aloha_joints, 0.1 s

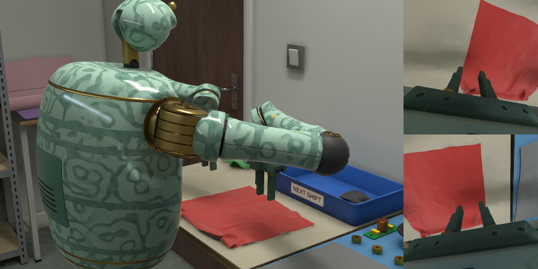R joints 86 35 -85 119 -138 112 46, 407 -115 912, 0 1 -100, 0 -100 -1, 36. L joints 90 45 -90 123 -133 106 44, 408 162 914, 2 -1 -100, -1 -100 1, 36. Torso joints 295. Base. Camera -488 -1200 1491, 52 81 -28, 84 -54 -2
[1.574, 0.779, -1.572, 2.138, -2.320, 1.844, 0.773, 0.33, 1.495, 0.617, -1.489, 2.070, -2.405, 1.959, 0.804, 0.33, 0.295, 0.000, 0.000, 0.000]

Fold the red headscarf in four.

[1.571, 0.744, -1.581, 2.023, -2.353, 1.796, 0.721, 0.33, 1.501, 0.593, -1.502, 1.959, -2.434, 1.904, 0.747, 0.33, 0.295, 0.000, 0.000, 0.000]
